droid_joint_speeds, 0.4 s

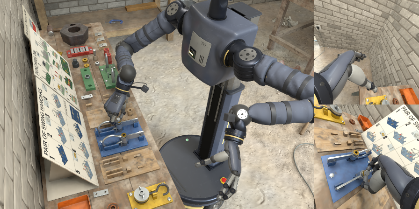R joints 45 29 -60 113 31 -79 40, 501 -39 61, 0 -1 -100, 90 44 0, 8, tips 18 30 107, 18 62 108, 6 44 63, -10 42 56, -22 41 51. L joints 70 105 -75 136 35 -69 156, 448 483 247, 78 -13 -61, -4 -99 15, 96, tips 15 12 123, 21 -106 124, 4 -106 125, -13 -107 122, -28 -104 102. Torso joints 738. Base. Camera 864 797 1025, -41 -60 -69, -84 54 3

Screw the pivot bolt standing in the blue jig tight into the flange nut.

[0.48, 0.20, -0.32, -0.52, 1.69, 0.71, -2.25, 0.86, -0.003, -0.002, -0.001, -0.003, 0.011, 0.001, 0.000, -0.003, 0.023, 0.001, -0.005, 0.016, 0.002, -0.005, 0.010, 0.00, 0.00, -0.01, -0.01, 0.00, 0.01, 0.00, 0.00, 0.000, 0.000, 0.000, 0.000, 0.000, 0.000, 0.000, 0.000, 0.000, 0.000, 0.000, 0.000, 0.000, 0.000, 0.000, 0.001, 0.000, 0.000, 0.000]
